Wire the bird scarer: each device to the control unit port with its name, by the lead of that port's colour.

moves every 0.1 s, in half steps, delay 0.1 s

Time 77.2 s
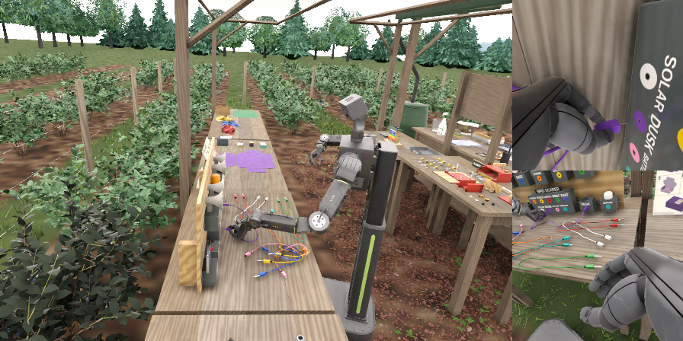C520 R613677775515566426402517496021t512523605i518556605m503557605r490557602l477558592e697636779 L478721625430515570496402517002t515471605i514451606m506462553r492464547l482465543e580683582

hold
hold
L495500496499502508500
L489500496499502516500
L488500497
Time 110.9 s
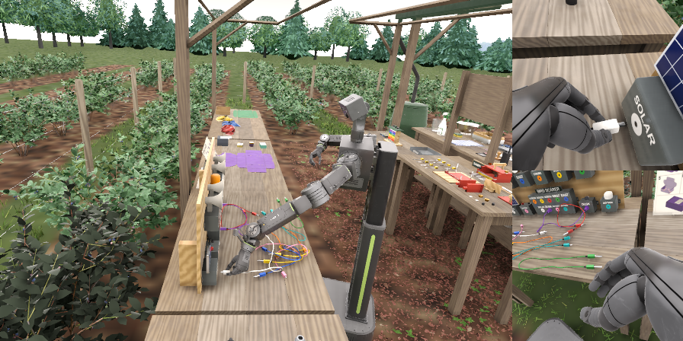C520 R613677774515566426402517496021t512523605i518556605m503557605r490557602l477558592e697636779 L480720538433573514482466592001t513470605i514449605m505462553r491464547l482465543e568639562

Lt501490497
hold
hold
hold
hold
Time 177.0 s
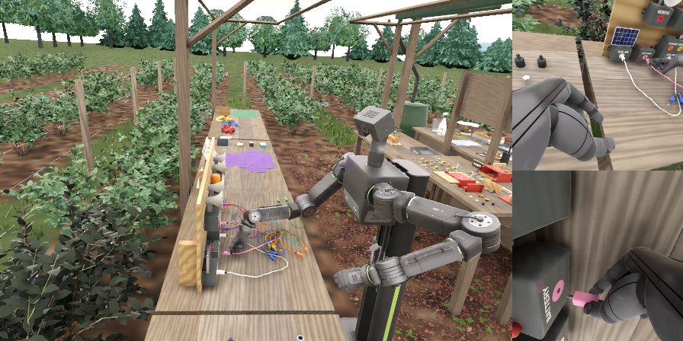C520 R479720573446517418504598518001t511529605i514549607m506537553r491536547l482535543e573686631 L579677481502566575597482513012t512478604i513444605m505463562r492466555l482468550e670617461

hold
hold
hold
hold
R504496502
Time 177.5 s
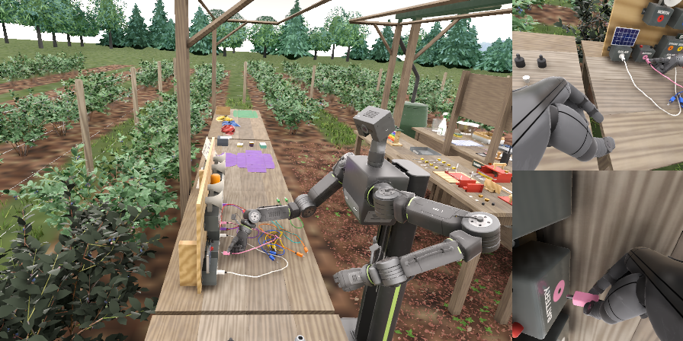C520 R479720573446517418504598518001t511529605i514549607m506537553r491536547l482535543e573686631 L579677481502566575597482513012t512478604i513444605m505463562r492466555l482468550e670617461

hold
hold
R501498502
hold
hold
hold
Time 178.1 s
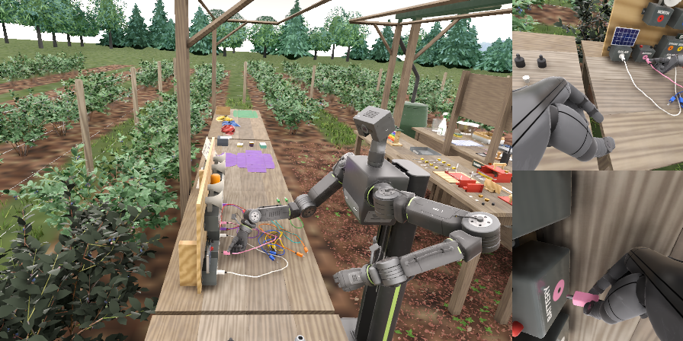C520 R479720573446517418504598518001t511529605i514549607m506537553r491536547l482535543e573686631 L579677481502566575597482513012t512478604i513444605m505463562r492466555l482468550e670617461

R494498505500502493500
R488498507500502487500
R485498506500502487500
R487500502
R490500500
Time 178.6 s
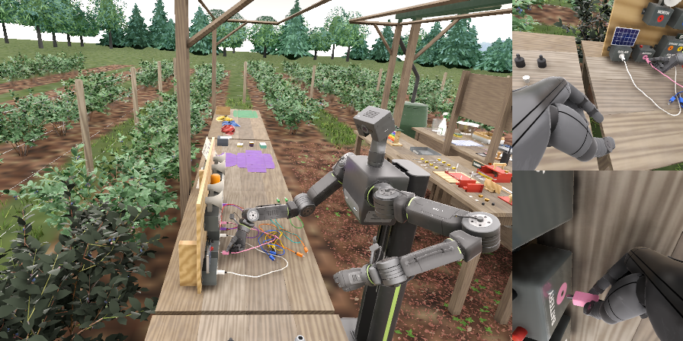C520 R477720574446520418510598518001t511529605i514549607m506537553r491536547l482535543e570683629 L579677481502566575597482513012t512478604i513444605m505463562r492466555l482468550e670617461

R493500498499502498500
R496500498499508498500
R496498498500514500500
R496498498500520500500
R495496496500524500500
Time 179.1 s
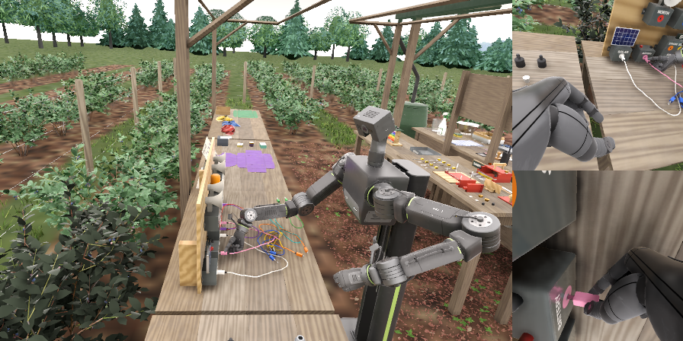C520 R476721574443521421512598517001t510530605i513549607m506537553r491536547l482535543e569683628 L580677481502566575597482513012t512478604i513444605m505463562r492466555l482468550e670617461

R496496498500520500500
hold
hold
hold
hold
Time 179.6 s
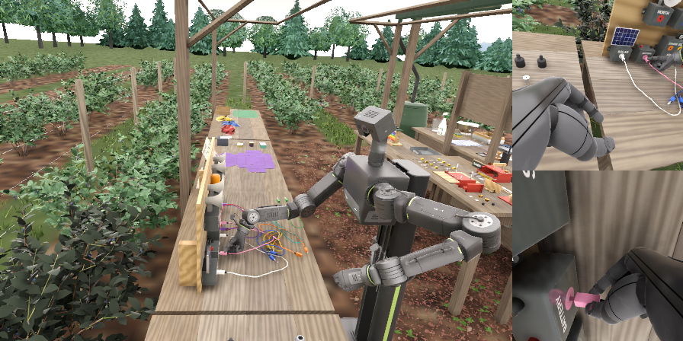C520 R475720573436522427514598516001t509530605i513549607m506537553r491536547l482535543e571684627 L580677481502566575597482513012t512478604i513444605m505463562r492466555l482468550e670617461

hold
hold
R493496500500500497500t506529487i506469484r500501500
R489496498501502494500t507530486i507468483
R484494499500502493500
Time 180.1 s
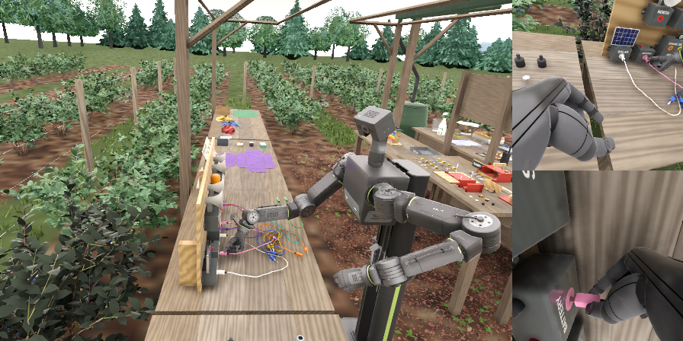C520 R475721573436523427516597517000t508531604i513549607m506537553r491536547l482535543e570683626 L580677481502566575597482513012t512478604i513444605m505463562r492466555l482468550e670617461

R482494499500502493500i507467483
R479492498500502493500
R479492498500502493500
R479494498500502493500
R480496500
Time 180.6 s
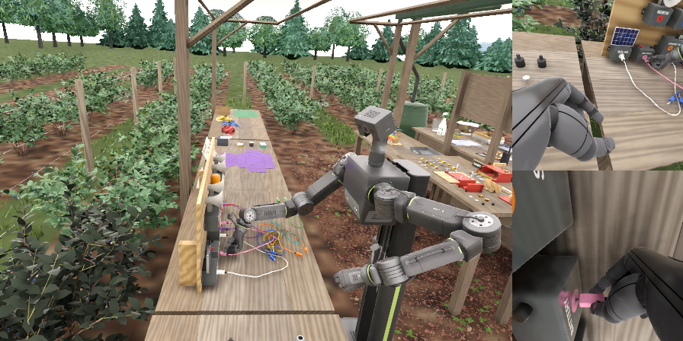C520 R473720573437527427522596517000t503535603i513551607m506537553r491536547l482535543e566680624 L580677481502566575598482513012t512478604i513444605m505463562r492466555l482468550e670617461

hold
R484496499
hold
hold
hold
R500498503
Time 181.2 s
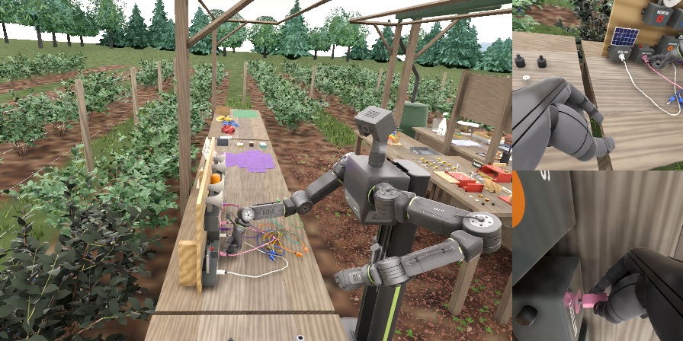C520 R472720573437528427523596517000t501536602i513551607m506537553r491536547l482535543e565678624 L580677481502566575598482513012t512478604i513444605m505463562r492466555l482468550e670617461

R509500506
R512500506
Rt510519492i505473488
Rt503507498i501491498
Rt499501499i500501500
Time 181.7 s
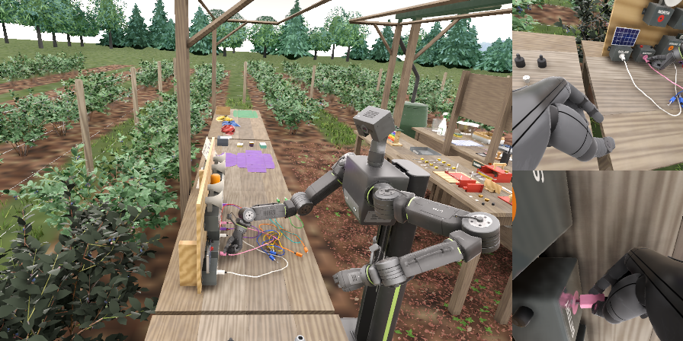C520 R473721574437527428523596516000t503533603i513550607m506537553r491536547l482535543e567681625 L579677481502566575597482513012t512478604i513444605m505463562r492466555l482468550e670617461

Rt499501499i499503500
Rt499500499i499503500
Rt500500499i499504500
Rt502496500i499508499m500500501r500499501l500500501
Rt507490501i499513498m500499505r500500503l501498502
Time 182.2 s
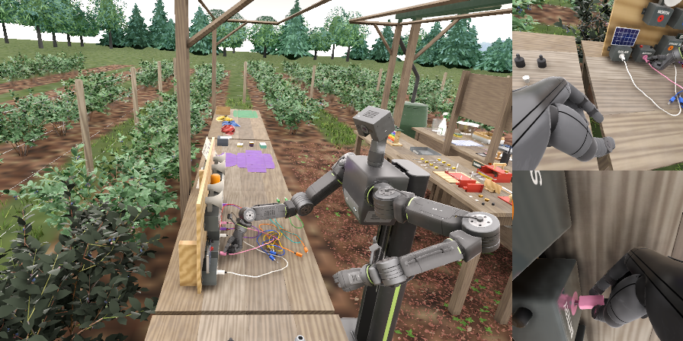C520 R474721574436527428523596516001t502530603i513551607m506537553r491536547l482535543e567681625 L579677481502566575597482513012t512478604i513444605m505463562r492466555l482468550e670617461

Rt510489502i500508497m500499506r500498505l500498504
Rt508494501i500502498m500500503r500499503l500499503
Rt504499501i500497500m500500505r500498503l500500502
Rt502501500i500496500r500499503l500500501
Rm500500502r500499503l500500501
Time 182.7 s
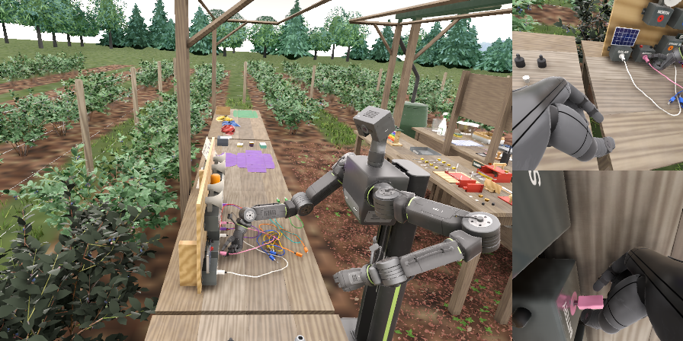C520 R474721574436527428523596516013t511521604i512559605m506536560r492534552l482533547e567681625 L579677481502566575597482513012t512478604i513444605m505463562r492466555l482468550e670617461

Rt501501500i500498500m500500502l500500501
Rr500500502l501500501
Rl501500501
Rl500500501
Rl500500501
Rl500500502
R504500502501500502500
R507500500508492507500
R513502498518486514500
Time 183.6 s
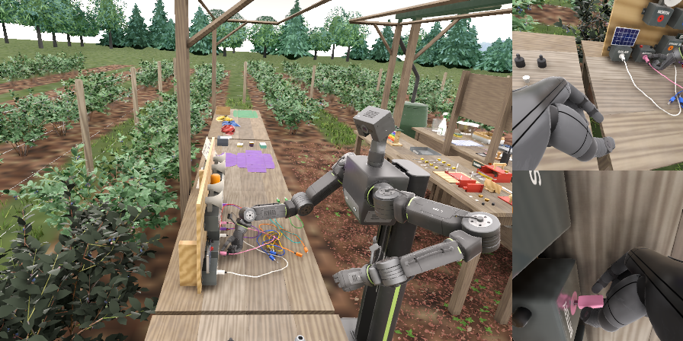C520 R474721574437527428522596517011t512523604i513556605m506536563r492533556l482533550e568681626 L579677481502566575597482513012t512478604i513444605m505463562r492466555l482468550e670617461

R519502496524480519500
R522502493527476522500e510512517
R522502493528474524500
R521502494527476522500
R515500496520482517500
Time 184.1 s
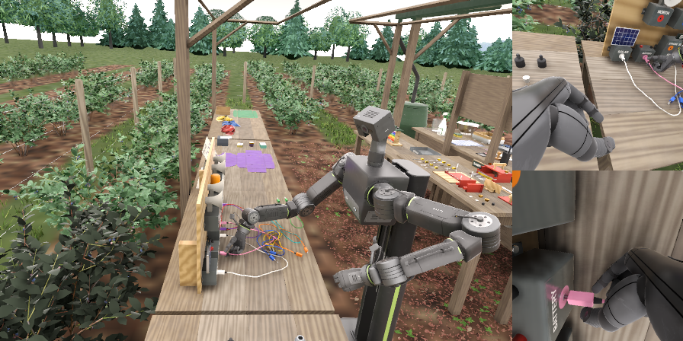C520 R477721573443532424506594535011t512523604i513556605m506536563r492533556l482533550e570684629 L579677481502566575597482513012t512478604i513444605m505463562r492466555l482468550e670617461

R510500497
hold
Rt500502500i500497500
Rt500505500i500495500
hold
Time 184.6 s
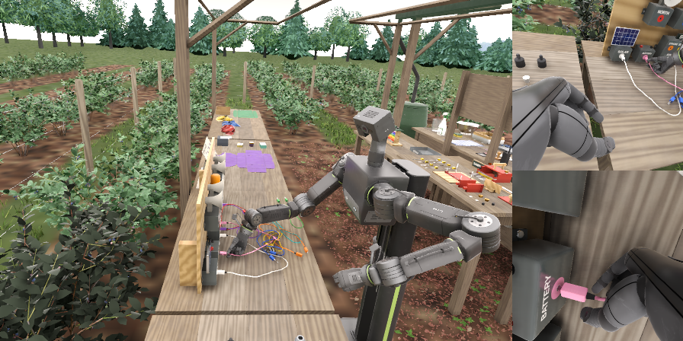C520 R479722572446534423498591541010t512523604i513555605m506536563r492533556l482533550e571684629 L579677481502566575597482513012t512478604i513444605m505463562r492466555l482468550e670617461

Rt501504500i501495500
Rt501504500i501495500
Rt500504500i500495500
Rt500504500i501495500
Rt500504500i501495500
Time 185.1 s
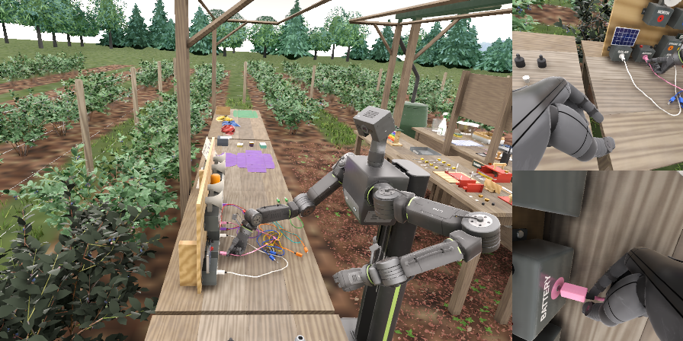C520 R479722572446534423498591541000t513530604i513548606m506536563r492533556l482533550e571684629 L579677481502566575597482513012t512478604i513444605m505463562r492466555l482468550e670617461

Rt500504500i500497500
Rt500504500i500500499
Rt500501500i500495499
Rt501507498i502489497m500500499r500500499l500500499
Rt501512495i503484494m500500497r500500497l500500498
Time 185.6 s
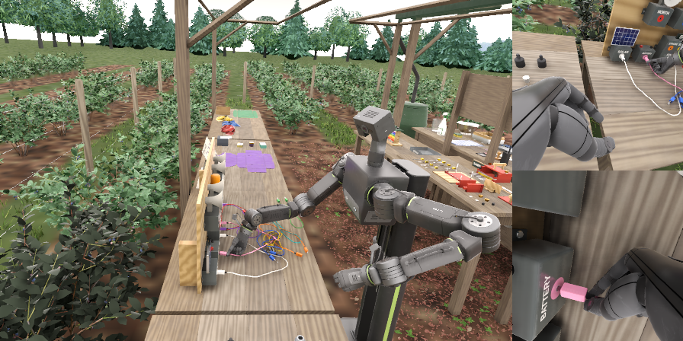C520 R479722572446534423498591541000t513533605i513547606m506536563r492533556l482533550e571684629 L579677481502566575597482513012t512478604i513444605m505463562r492466555l482468550e670617461

Rt502516493i504481492l501500498
Ri503482492m500500497l501500498
Rm500500497r500500498l501501498
Ri503484493r500500498
R497496502m500500497r500500498l500500498
R493494500
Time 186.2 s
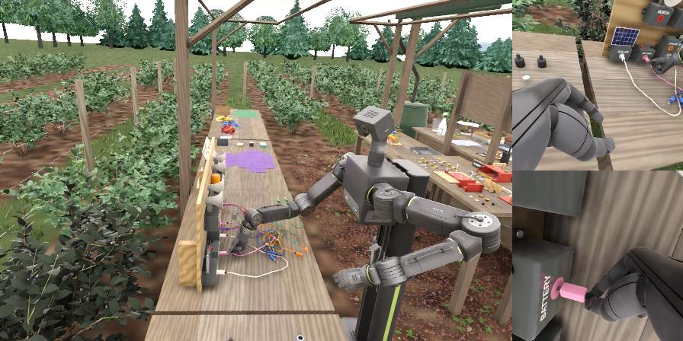C520 R479722572446534423498591541000t513534604i514543605m506536558r492534552l482534547e570684629 L579677481502566575597482513012t512478604i513444605m505463562r492466555l482468550e670617461

R490492500m500500497r500500498l500500498
R487490500
R483492500
R480494500t502514495m500501498r500501498l500501498
hold
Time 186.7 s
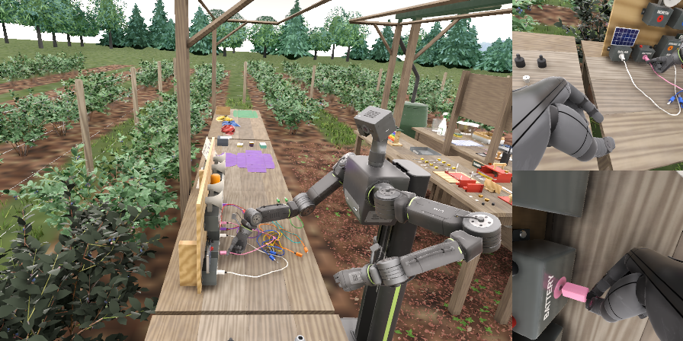C520 R478721572446534423499591541000t511535604i514543605m506536554r492533549l482534545e569683628 L580677481502566575598482513012t512478604i513444605m505463562r492466555l482468550e670617461

hold
hold
R484496499r500501499
hold
hold
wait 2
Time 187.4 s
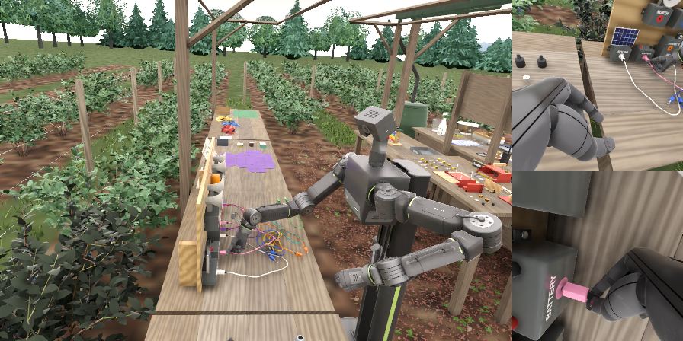C520 R478721572446534423499591541000t511535604i514544606m506537553r492535547l482535543e569683628 L580677481502566575598482513012t512478604i513444605m505463562r492466555l482468550e670617461

R484498499
hold
hold
hold
hold
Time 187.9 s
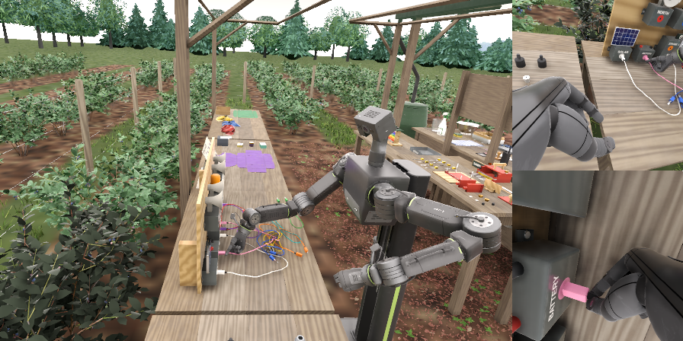C520 R477721572446534423499591541000t511535604i514544606m506537553r492535547l482535543e569682628 L580677481502566575598482513012t512478604i513444605m505463562r492466555l482468550e670617461

R501498502
R512498503r499501500
R514498505t503508497i502490496m500500502r500500501l500500501
Rt502497499i500503499m500499506r500499503l501499505
Rt500489500i498512500m500498507r500498506l500499504
Rt500488500i498514500m500499507l500499506
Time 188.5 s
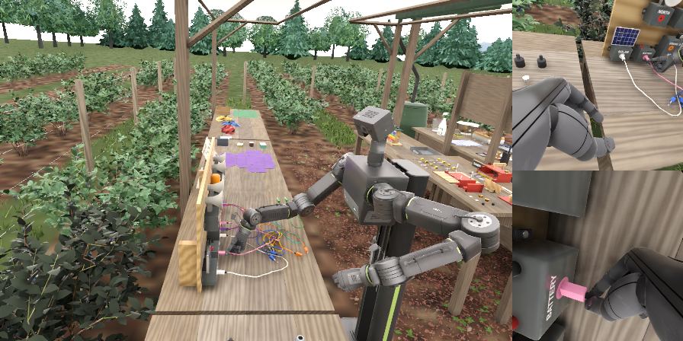C520 R478721572446534423498591541000t513533604i514544605m506537556r492535549l482534545e570684629 L579677481502566575597482513012t512478604i513444605m505463562r492466555l482468550e670617461

Rt499489501i498513500l500499505
Rt500495501i500505500r500500504
Rt500499500m499501501r500500504l501500503
Ri500499500r500500504
Rt500501500l500500499e489490516
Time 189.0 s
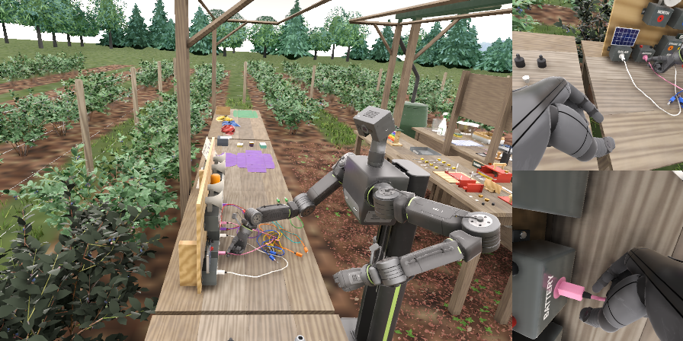C520 R479721572446534423498591541012t513522604i513557605m505536562r492533556l482533551e570684629 L579677481502566575597482513012t512478604i513444605m505463562r492466555l482468550e670617461

Rr500500499e482482529
R501498502i500499500e474474539
R502496506e476472541 L497500502
R510488523500498503500e488482551 L478504507495498496500
R522476543501496504500 L454510512492498493500
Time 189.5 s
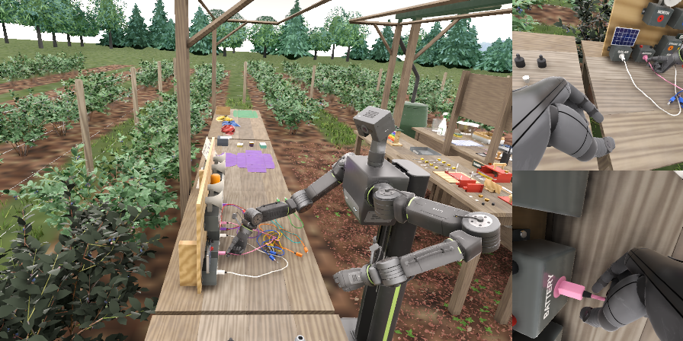C520 R479720572446534423498591541011t513522605i513557605m505537562r492533556l482533550e567680636 L579677481502566575597482513012t512478604i513444605m505463562r492466555l482468550e669617461

R545468564501490512500l501500500 L424518522487496490500
R570466577504484519500 L403526528484494489500
R597466589508476531500 L386534535483490490500
R617464599512468539500e599506655 L379538539484488495500
R629462605515460546500e609484665 L377544543487486500500
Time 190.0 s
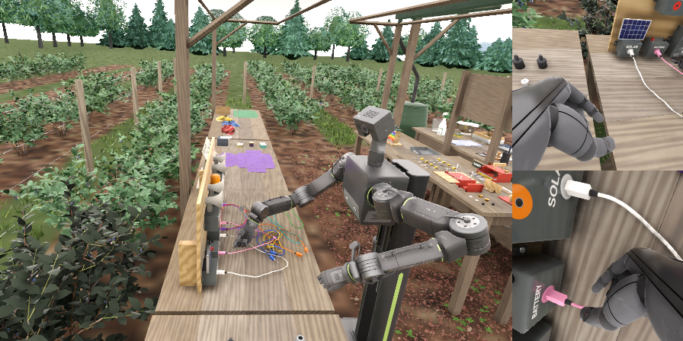C520 R490715585449530420484589543011t513522605i513556605m505537562r492533556l483533550e578683659 L563682484505572569595476519012t512478604i513444605m505463562r492466555l482468550e649616451

R632460609518456551500e615458666 L377548543488486504500
R631460611518452554500 L380550543490484507500
R629458615519448556500 L384552542492484509500
R626456618519446556500 L391554542494482512500
R622454619521444554500 L397556540494480515500
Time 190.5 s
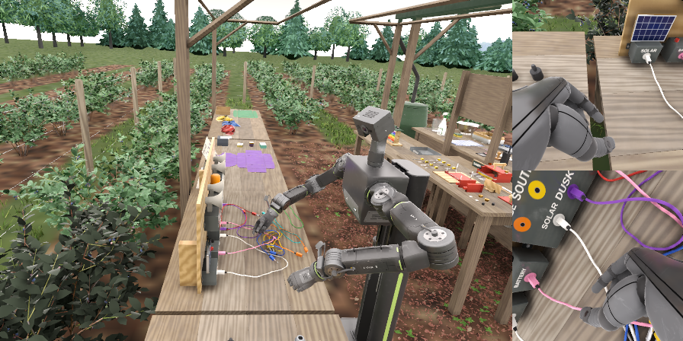C520 R517707610467526409439568541011t513522605i513556605m505537562r492533556l483533550e601670690 L537693493497577564593480530012t512478604i513444605m505463562r492466555l482468550e626629448

R620450620523440550500 L404556539494478519500
R612448616523440548500 L415552536496476521500
R594450602519446538500 L434542532497478520500
R577456590516456531500e533354530 L452532523499482516500
R569460576514462522500e539394516 L464526519500484513500e479532508
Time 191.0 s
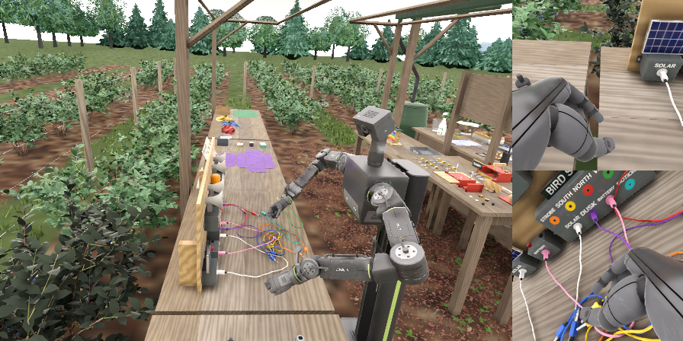C520 R536698629490532406412542524011t512522605i513556605m505537562r492533556l483533550e612635705 L521703499481577561590490542012t512478604i513444605m505463562r492466555l482468550e613641450

R572464573517460520500 L472526516500486513500e480544513
R582454586521452522500 L472522516498484514500
R591444601527442522500 L475522516498484514500
R598434614531434524500 L481518514498486511500
R599428615534432522500e560398480 L487514510499490508500
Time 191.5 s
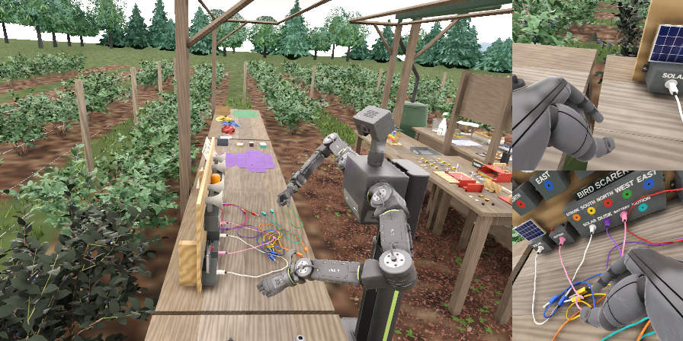C520 R551690646512544411403526500011t512522605i513556605m505537562r492533556l483533550e623616706 L515708502468575558586498550012t512478604i513444605m505463562r492466555l482468550e610650453

R592430606532436519500 L494508505
R580438593529444516500 L497504502
R562450573523454510500
R545464554516466508500
R527478532511478504500
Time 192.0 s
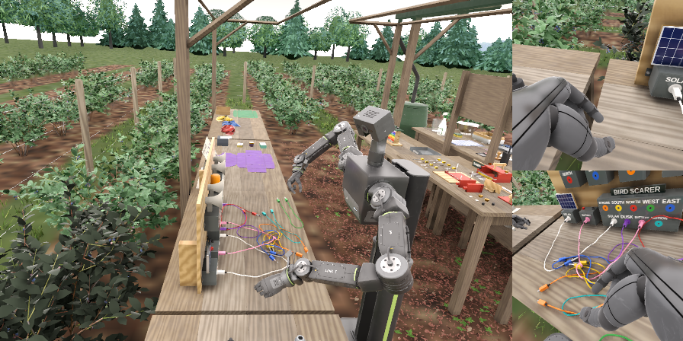C520 R568679665536563431407518468011t512522605i513556605m505537562r492533556l483533550e631602702 L513709503464575556585500553012t512478604i513444605m505463562r492466555l482468550e609652454

R515488516
hold
hold
hold
hold
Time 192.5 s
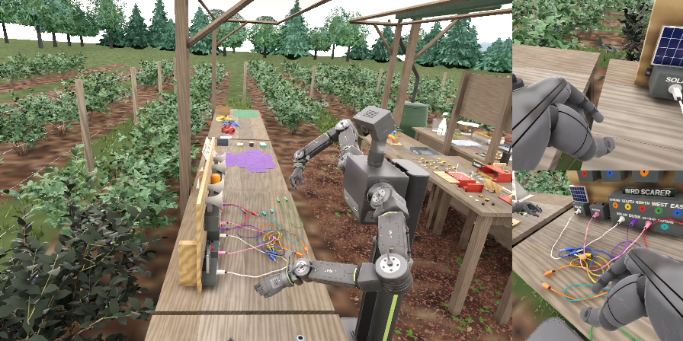C520 R570677668540566436409518462011t512522605i513556605m505537562r492533556l483533550e632600701 L513709503464575556585500553012t512478604i513444605m505463562r492466555l482468550e609652454

hold
hold
R503500498 L502500496
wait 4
B500499500
B500495498
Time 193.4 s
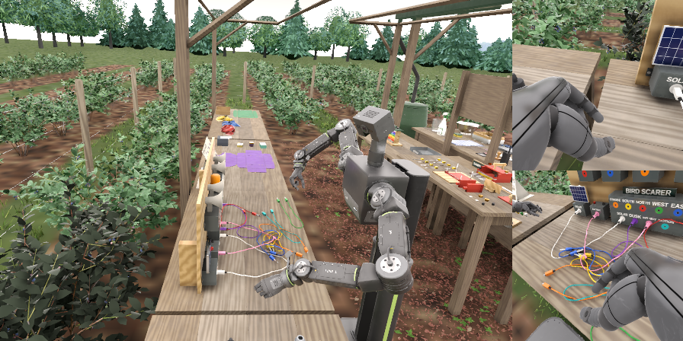C520 R570677668540566436409518462011t512522605i513556605m505537562r492533556l483533550e632600701 L513709503464575556585500553012t512478604i513444605m505463562r492466555l482468550e609652454

B501487494
B502478491
R500502507 B503470488
B503462484
B503455481
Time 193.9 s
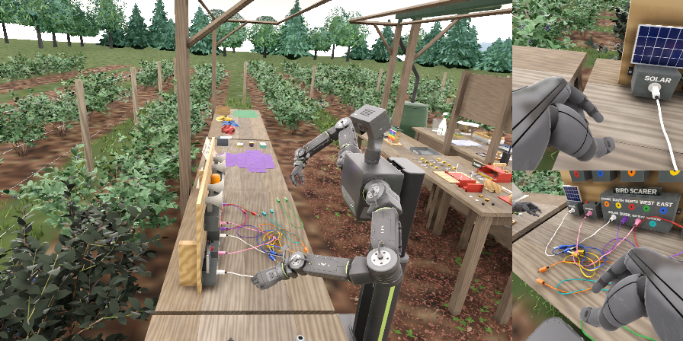C520 R572677686537566434408518466011t512522605i513556605m505537562r492533556l483533550e635600714 L508709524467575558587500549012t512478604i513444605m505463562r492466555l482468550e603652468

B503449479
B504445477
B504440475
B504436473
B504434472
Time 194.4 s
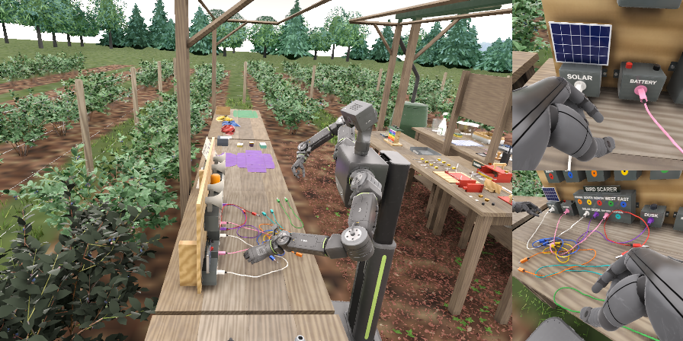C520 R579677719531566432405518474011t512522605i513556605m505537562r492533556l483533550e644600745 L501709562472575560591500542012t512478604i513444605m505463562r492466555l482468550e591652502

B504433472
B504432472
B504432472
B504434472
B504438474
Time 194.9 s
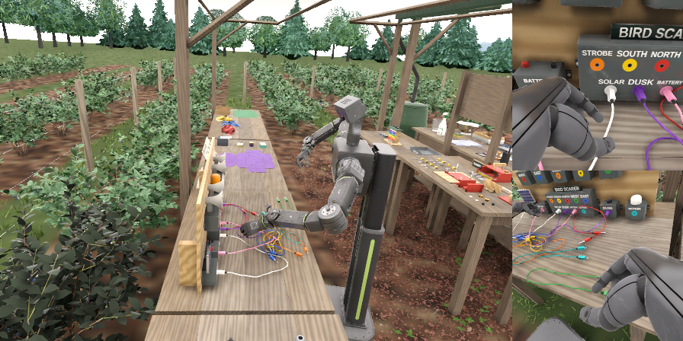C520 R591677761524566428403518484011t512522605i513556605m505537562r492533556l483533550e659600779 L498709614478575563595500533012t512478604i513444605m505463562r492466555l482468550e580652544

B504442475
B504446477
B503452480
B503458483
B503465485
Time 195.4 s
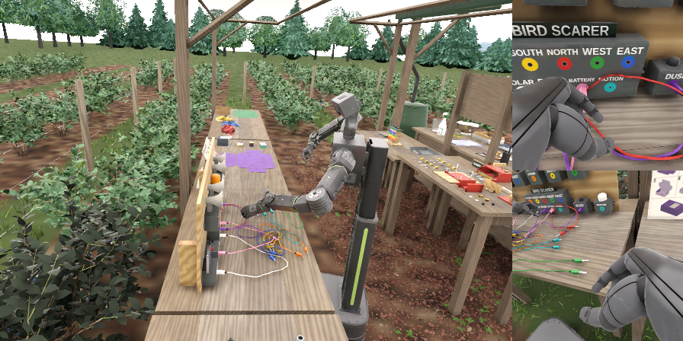C520 R605677795518566427402518492011t512522605i513556605m505537562r492533556l483533550e672600805 L499709656484575564597500524012t512478604i513444605m505463562r492466555l482468550e575652577

B502473488
B501482492
B501490496
hold
hold
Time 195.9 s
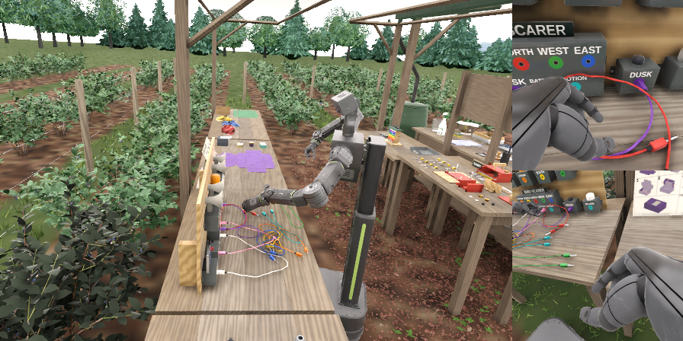C520 R608677802516566426402518494011t512522605i513556605m505537562r492533556l483533550e677600813 L499709665485575565597500522012t512478604i513444605m505463562r492466555l482468550e574652587

hold
hold
hold
L501504514t501498500i500502500
L499512528t501495499i501505499
